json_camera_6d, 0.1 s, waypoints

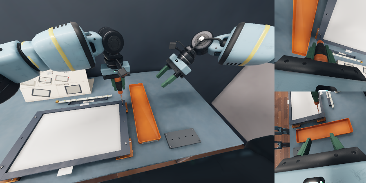R 119 -56 453, -64 62 46, -18 -70 69, 62. L -88 -21 449, 0 71 71, -97 18 -18, 29. Base. Head -10 45. Camera 493, 0 -71 -70
{"right": {"position": [0.119, -0.056, 0.453], "rotation": [-0.751, -0.357, -0.555, -0.179, -0.699, 0.692], "gripper": 0.062}, "left": {"position": [-0.088, -0.021, 0.449], "rotation": [0.252, 0.682, -0.687, -0.968, 0.181, -0.175], "gripper": 0.029}, "base": [0.000, 0.000, 0.000], "head": [-0.178, 0.780]}

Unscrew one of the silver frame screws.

{"right": {"position": [0.119, -0.056, 0.453], "rotation": [-0.750, -0.353, -0.560, -0.188, -0.698, 0.691], "gripper": 0.062}, "left": {"position": [-0.089, -0.017, 0.449], "rotation": [0.683, 0.510, -0.523, -0.730, 0.481, -0.485], "gripper": 0.000}, "base": [0.000, 0.000, -0.001], "head": [-0.178, 0.780]}
